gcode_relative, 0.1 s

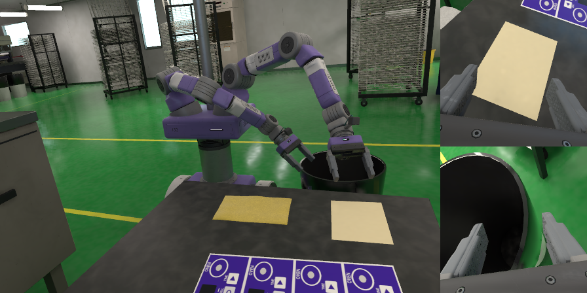R 148 467 545, 22 71 -67, 84 -48 -24, 70. L 469 653 652, 75 26 -60, 32 -95 0, 88. Camera 1396 664 1080, -86 -39 -33, -37 92 -11

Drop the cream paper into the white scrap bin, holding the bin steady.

T1 G91 G1 X0.2 Y0.6 Z-0.9
T2 G91 G1 X1.2 Y-0.1 Z-1.0
